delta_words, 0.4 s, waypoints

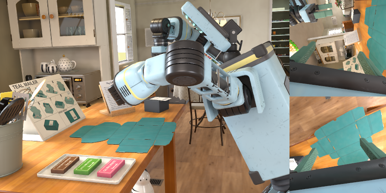R 72 166 1418, 0 100 0, -44 0 -90, 110. L -64 181 1211, 10 3 99, -37 93 1, 110. Base. Camera 1365, -1 19 98, 100 5 0

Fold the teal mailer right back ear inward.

R right 0 L right 29 down 11 near 12 tipnear 1 cw 8 tipright 7 B500500500
